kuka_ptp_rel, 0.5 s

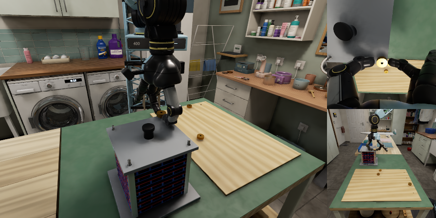R joints 27 57 46 94 -49 52 -164, 778 46 175, -1 0 -100, -92 -39 0, 33, tips 0 -29 157, 30 123 158, 0 27 160, -30 124 157. Torso joints 702. Base. Camera 1213 17 413, -89 7 -44, 7 100 1

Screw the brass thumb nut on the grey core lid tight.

GRIP(22.5)
SET_thumb({thumb_x 0.0, thumb_y 5.4, thumb_z 0.5})
SET_middle({middle_x 0.0, middle_y -5.2, middle_z -0.1})
